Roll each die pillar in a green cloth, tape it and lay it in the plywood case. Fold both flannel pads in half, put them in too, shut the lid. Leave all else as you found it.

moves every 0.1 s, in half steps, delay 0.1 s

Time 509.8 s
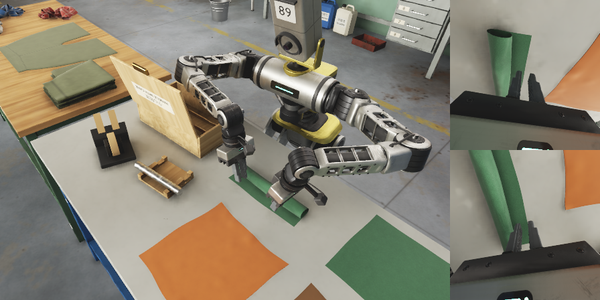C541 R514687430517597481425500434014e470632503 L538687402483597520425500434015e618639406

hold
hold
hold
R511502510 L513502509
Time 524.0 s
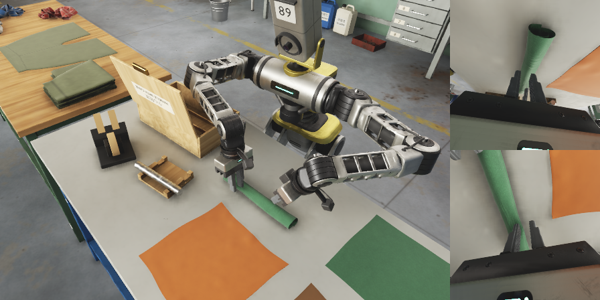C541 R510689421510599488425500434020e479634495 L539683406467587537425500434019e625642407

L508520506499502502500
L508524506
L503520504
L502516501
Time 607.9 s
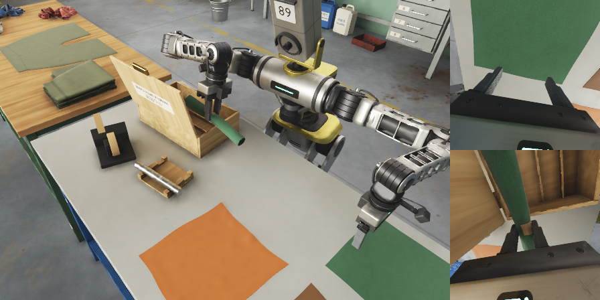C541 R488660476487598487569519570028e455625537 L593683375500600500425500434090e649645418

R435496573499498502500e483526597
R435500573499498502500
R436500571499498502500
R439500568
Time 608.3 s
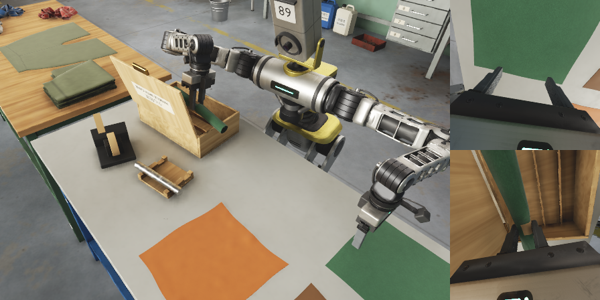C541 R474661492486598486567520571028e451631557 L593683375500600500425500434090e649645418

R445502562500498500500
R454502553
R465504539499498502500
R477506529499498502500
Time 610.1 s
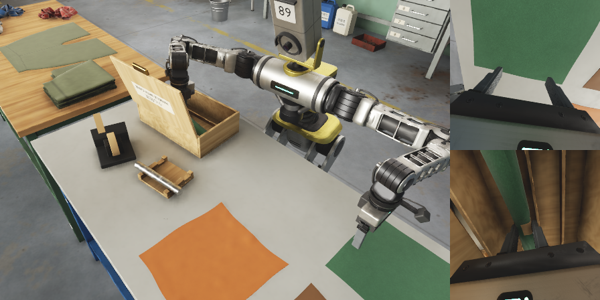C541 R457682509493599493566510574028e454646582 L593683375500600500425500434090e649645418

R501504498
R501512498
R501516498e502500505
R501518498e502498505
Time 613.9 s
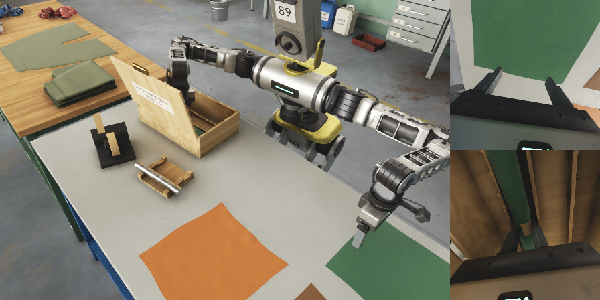C541 R457690508493599491567511573028e455647583 L593683375500600500425500434090e649644418

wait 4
R500498500
R500504500502500501510
R500502500
R500500500501500498505
R504496504
R503490504501500498503
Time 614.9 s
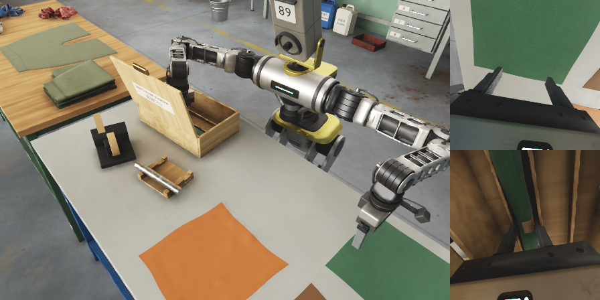C541 R457690507493599492567511573035e455647583 L593683375500600500425500434090e649644418

R504482504
R506474505
R508464506502500501500
R508458506
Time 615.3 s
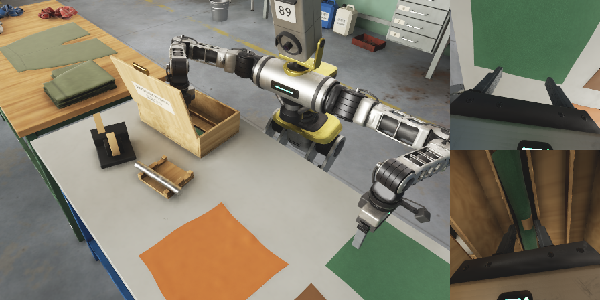C541 R458687508493599491567511573038e455647583 L593683375500600500425500434090e649644418

R510454507
R513452506500500500497
R517452502496500504500
R525454495492502507496
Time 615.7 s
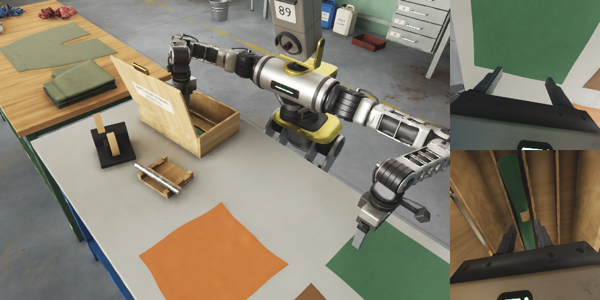C541 R459678509493599492567511573037e454644582 L593683375500600500425500434090e649644418

R538456487491502509500
R546460480491502509500
R541468480492502507500
R529478486493502505500
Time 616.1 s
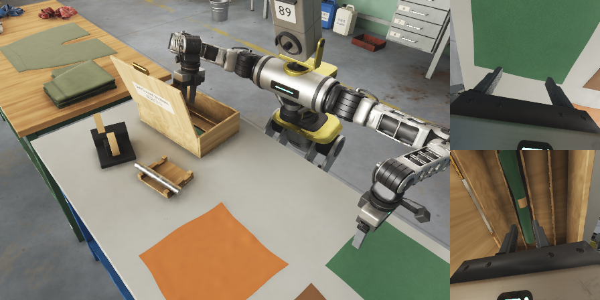C541 R467667507486598486567520572031e453641578 L593683375500600500425500434090e649644418

R517490493
R505496498500500500500
hold
hold
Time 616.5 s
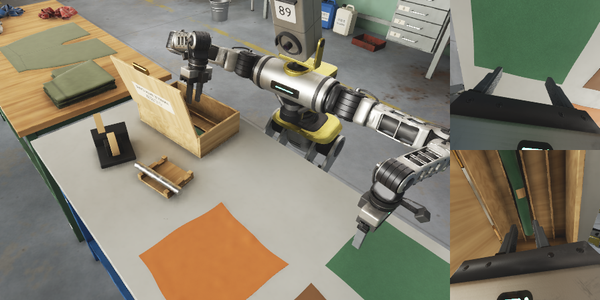C541 R471664505483597483567524570031e453638575 L593683375500600500425500434090e649644418

hold
hold
R498502499
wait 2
L500502500500500500504
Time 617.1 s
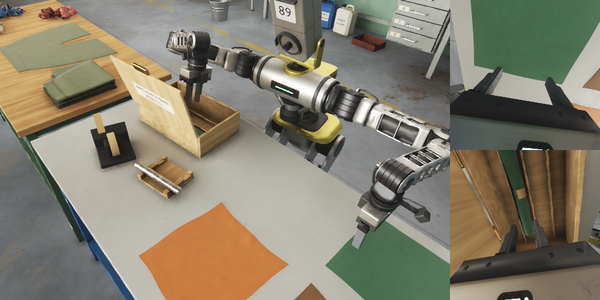C541 R471665505484597483567524571031e453638575 L593683375500600500425500434090e649644418

L498510504
L496520509500500500510
L494532513
L494538513500500500505
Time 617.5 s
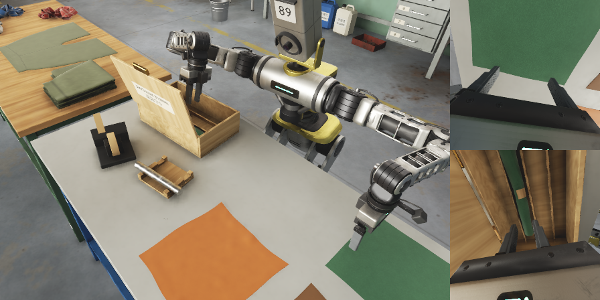C541 R471665505484597483567524571031e453638575 L593686376500600500425500434101e649645418

L495534511
L496528507
L496522503
L499518502
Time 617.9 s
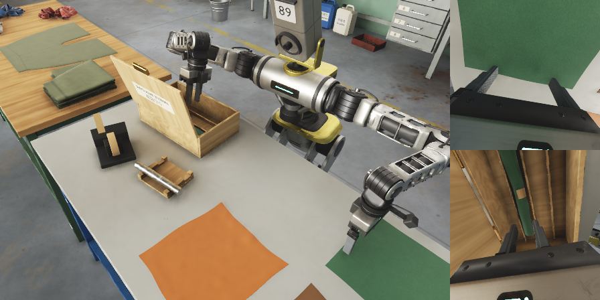C541 R471665505484597483567524571031e453638575 L592693378500600500425500434106e650647419

L500512500
L500506500
hold
hold
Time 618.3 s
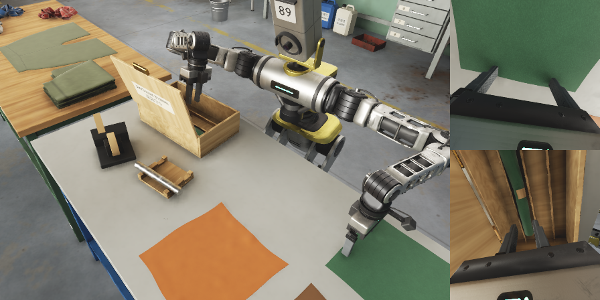C541 R471665505484597483567524571031e453638575 L592695378500600500425500434106e650647419

hold
L500502500
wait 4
L500502500
hold
hold
L499500502
L490502511
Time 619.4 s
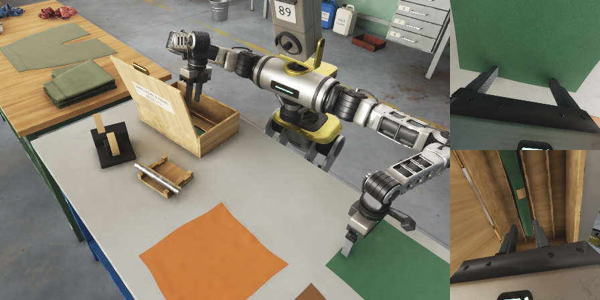C541 R471665505484597483567524571031e453638575 L592696378500600500425500434106e650647419

L479502521
L466502532
L456502543
L454502548
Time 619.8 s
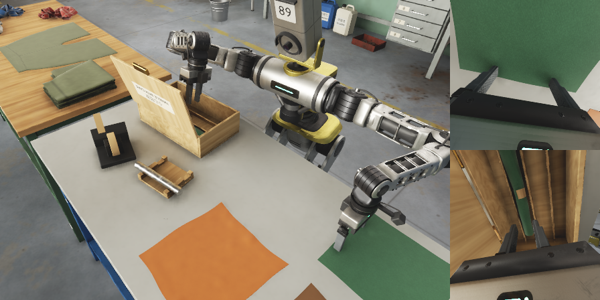C541 R471665505484597483567524571031e453638575 L586696383500600500425500434106e649647418

L451504549
L451504549
L451504549
L454502548
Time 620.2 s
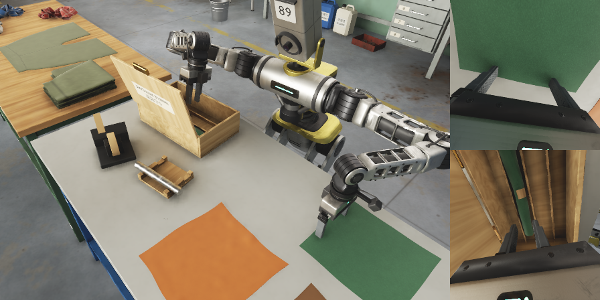C541 R471665505484597483567524570031e453638575 L577696392500600500425500434106e645646416

L452502548
L451504549
L451502549
L451502549
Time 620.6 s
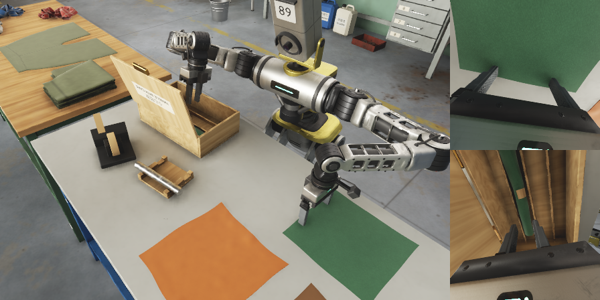C541 R471665505484597483567524571031e453638575 L566696404500600500425500434106e639644412

L451504549
L452502548
L453502550
L451502549
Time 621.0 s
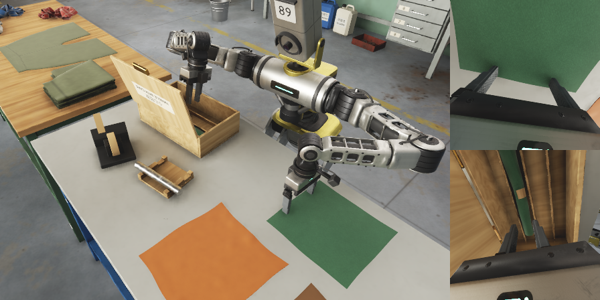C541 R471665505483597483567524571031e453638575 L556696414500600500425500434106e629642408

L452502548
L452502548
L454502548
L451502549
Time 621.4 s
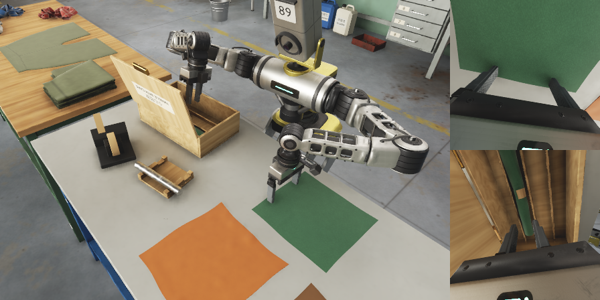C541 R471665505483597483567524571031e453638575 L546696425500600500425500434106e616640405

L451502549
L452502548
L452502548
L452502548
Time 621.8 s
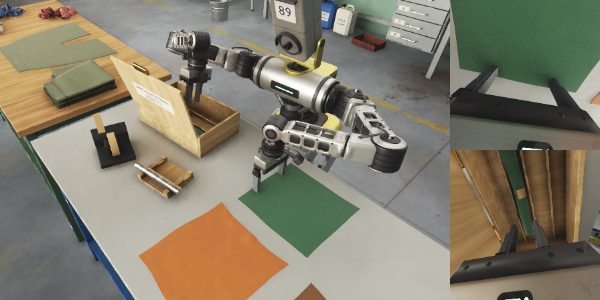C541 R471665505483597483567524571031e453638575 L535696435500600500425500434106e602639405

L452502548
L452502548
L451502549
L451502549
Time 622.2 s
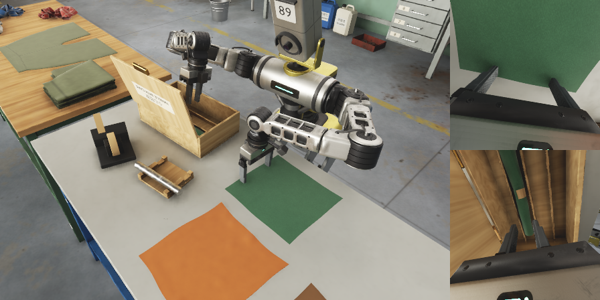C541 R471665505483597483567524571031e453638575 L525696446500600500425500434106e588638407

L452502548
L452502548
L452502548
L461502539
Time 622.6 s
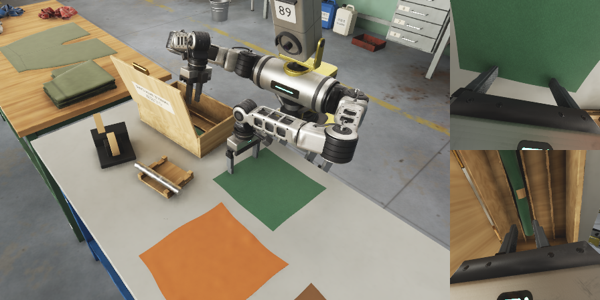C541 R471665505483597483567524571031e453638575 L515696456500600500425500434106e574637412

L471502526
L485502513
hold
hold
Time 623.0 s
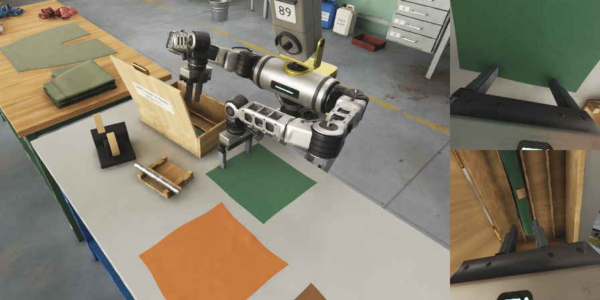C541 R471665505484597483567524571031e453638575 L510696461500600500425500434106e567637416

L498502499
L500500500
L500498500
L499492497
L500484496
L502476496499500502494
L501470494502500505500
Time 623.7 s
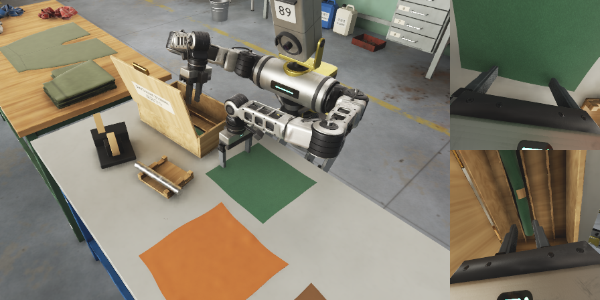C541 R471665505484597483567524571031e453638575 L510694461500600500425500434106e567636416

L498466486506498510484
L486458460512496517500
L475452434517494524485
L462454419518494527500
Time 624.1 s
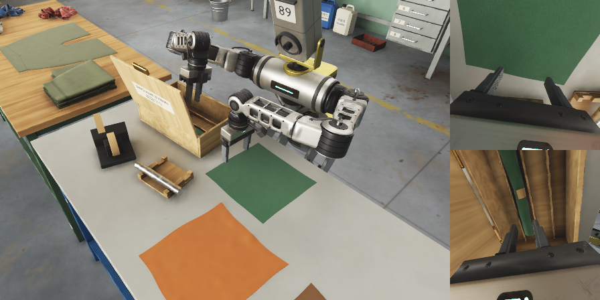C541 R471665505484597483567524570031e453638575 L509687457492600504426497433086e573635413

L450462417518494527494
L435476432513494524500
L423488448508496520493
L408492461505496518500
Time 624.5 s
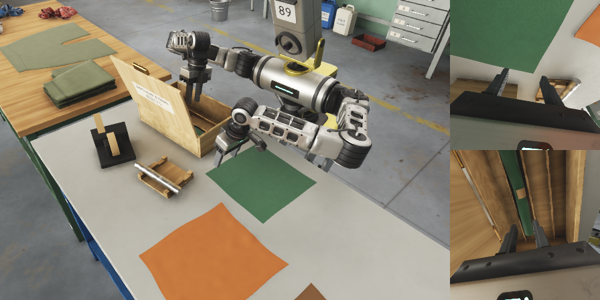C541 R471665505484597483567524571031e453638575 L499678440473595516430492429065e581639409

L398494467505494518494
L393496474505494518500
L392496480505494518494
L400496486504494520500
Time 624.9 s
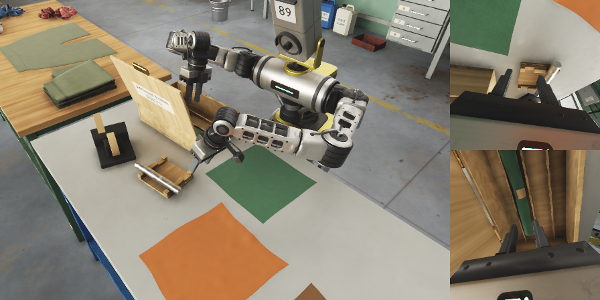C541 R471665505483597483567524571031e453638575 L478677432461590519434487426052e569642414

L411496491502494519500
L428502496502496514500
L446508500503498508500
L459520502
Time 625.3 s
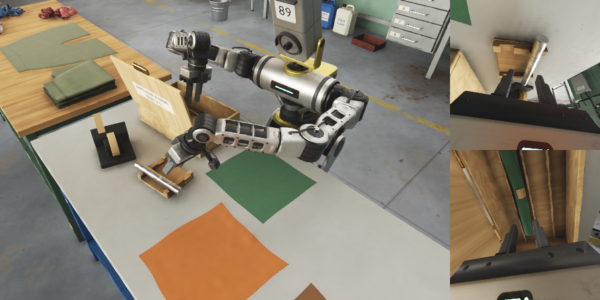C541 R471665505483597483567524571031e453638575 L459677430450584520439481423046e557644422

L467530504
L476530504
L487522503
L495512502
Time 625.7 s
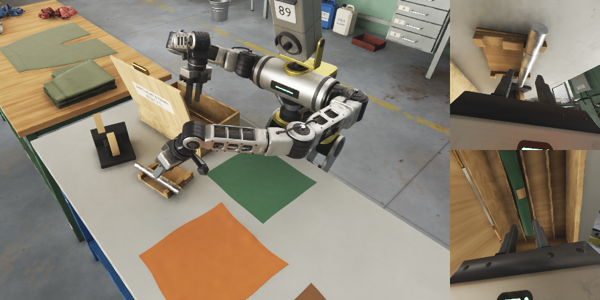C541 R471665505484597483567524571031e453638575 L451682430449583520439481423046e551646428

hold
hold
hold
L497504501499500502497
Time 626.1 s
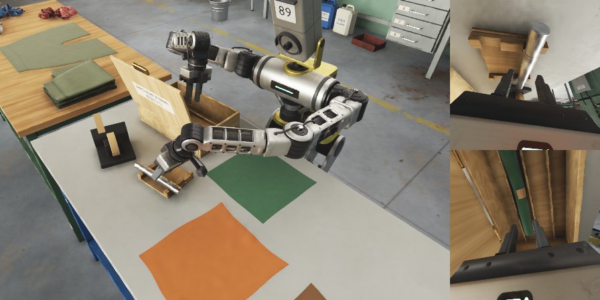C541 R471665505484597483567524571031e453638575 L451683431448583520439481423046e550647428

L495508502
L494514504
L490516506
L488518505
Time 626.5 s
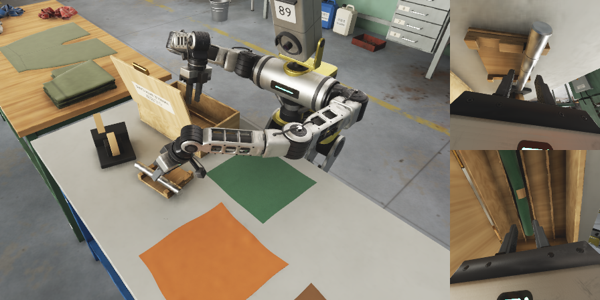C541 R471665505484597483567524571031e453638575 L450686431448583520439480423043e550648429

L489516504500498500497
L491514505
L493510501
hold
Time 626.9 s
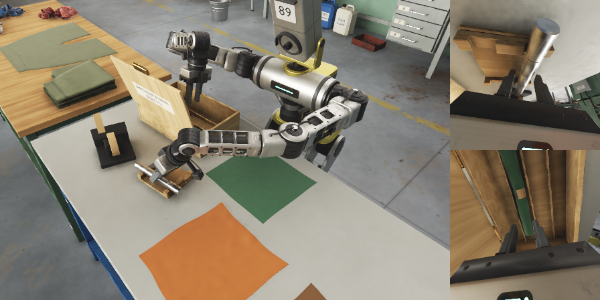C541 R471665505484597483567524571031e453638575 L447689432448583520440480422040e548650431

hold
L499500502
hold
L500500500500500500460
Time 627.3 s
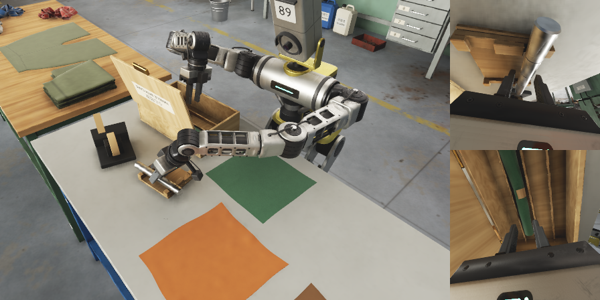C541 R471665505484597483567524571031e453638575 L447689432448583520440480422040e547650432

hold
hold
hold
hold
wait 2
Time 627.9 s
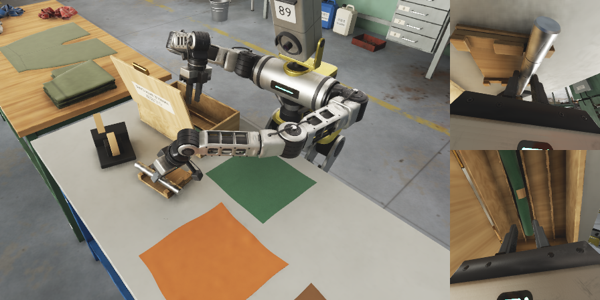C541 R471665505484597483567524571031e453638575 L447689432448583520440480422025e547650432

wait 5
L500494500
L500488500
L500476500498502499500
L499466502
L499466502
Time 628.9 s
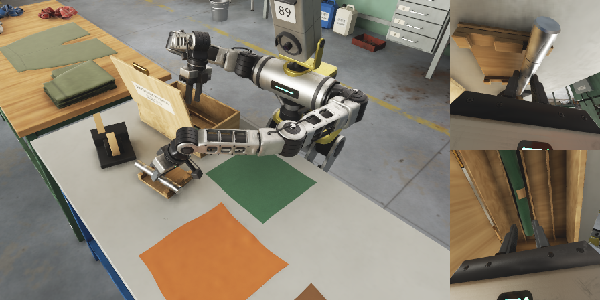C541 R471665505484597483567523571031e453639575 L447688432449584520439481423025e546649432

L503466499502500501500
L505470498
L510474494502502501500
L529478478503504499500
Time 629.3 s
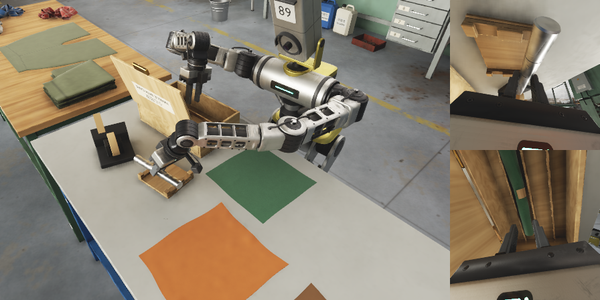C541 R471665505484597483567524571031e453638575 L448681432449584520439481423025e546646433

L550478462503504499500
L570482450503504499500
L579486448503506499500
L581488453503506499500
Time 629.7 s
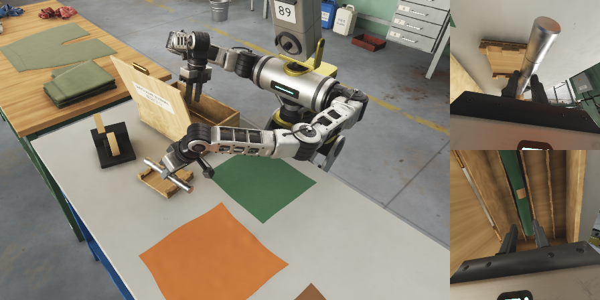C541 R471665505484597483567524571031e453638575 L457678425450584523437483425025e554645424

L580490464503506499500
L581494480504506497500
L586498493504506496500
L592500508504506496500e583506463
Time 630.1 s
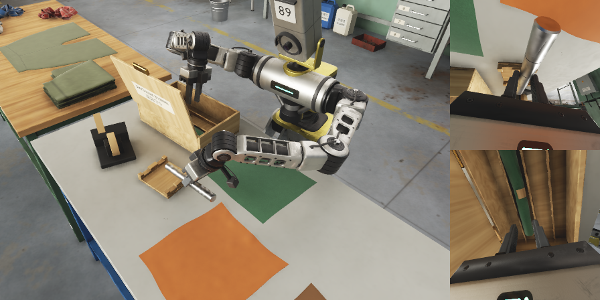C541 R471665505484597483567524571031e453638575 L474677417453584526433485427025e570647413

L598500519506508496500e588502467
L599502529506508496500
L597504534504506496500
L590504540504506496500
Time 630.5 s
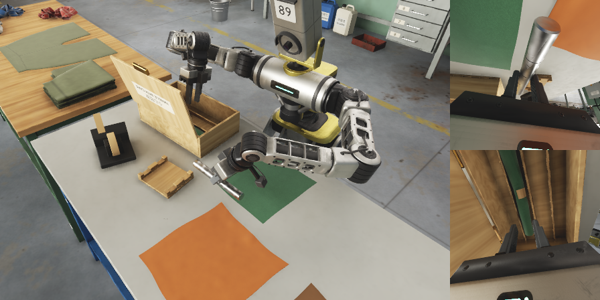C541 R471665505484597483567524571031e453638575 L497679421457585532429490430025e589648406

L583504543506506496500
L582506550506504496500
L585506553504504496500
L584508555504504496500
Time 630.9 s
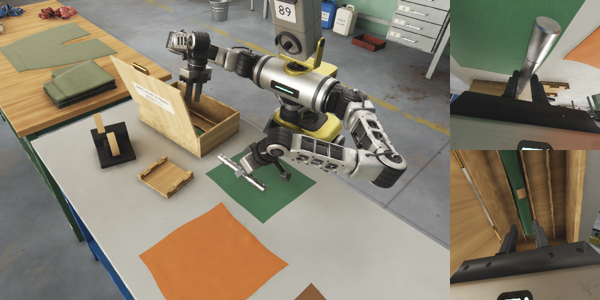C541 R471665505484597483567523571031e453638575 L516680431461585536426495433025e605650404

L578512554504504496500
L565514548504504496500
L552514539504504497500
L537514529
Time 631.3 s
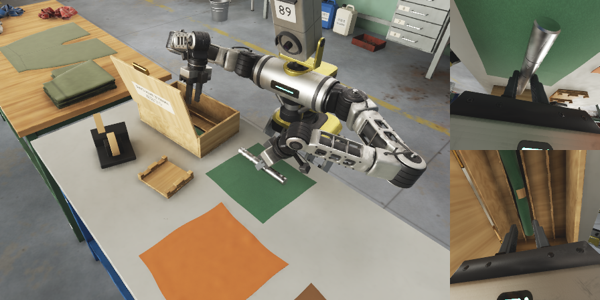C541 R471665505484597483567524571031e453638575 L531684441465585539424498435025e619652405

L525516521503500499500
L516520512503500499500
L511524510
L508518506
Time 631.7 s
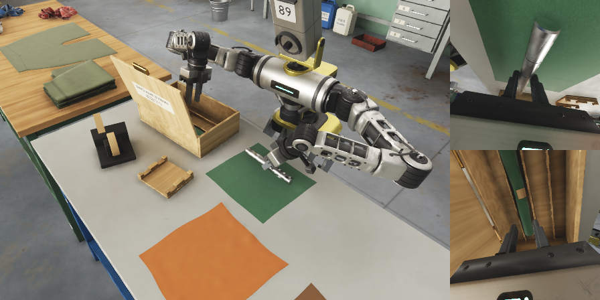C541 R471665505484597483567524571031e453638575 L536689446466585540424500435025e624654406

L505512503
L502504501
hold
L500496500
